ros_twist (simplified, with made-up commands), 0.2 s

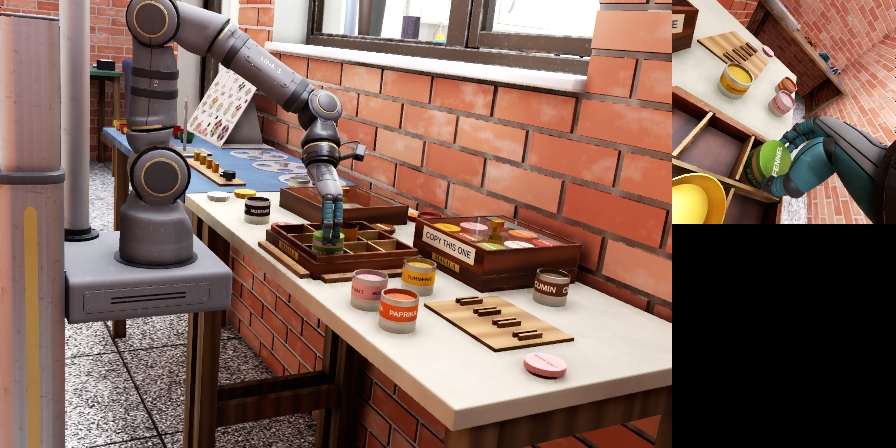R 281 -243 865, 0 0 -100, -30 -95 0, 43, tips 12 11 104, 19 67 105, 4 66 105. Base. Camera -254 -1258 1175, 46 85 -25, 89 -45 9

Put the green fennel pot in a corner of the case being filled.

twist: {linear: {x: 0.003, y: -0.002, z: 0.006}, angular: {x: 0.00, y: 0.00, z: 0.00}}
gripper: {position: 0.030}
thumb: {thumb_x: -0.009, thumb_y: -0.105, thumb_z: 0.035}
index: {index_x: 0.004, index_y: 0.064, index_z: 0.020}
middle: {middle_x: -0.002, middle_y: 0.041, middle_z: 0.015}
cmd_vel: {linear: {x: 0.000, y: 0.000}, angular: {z: 0.00}}
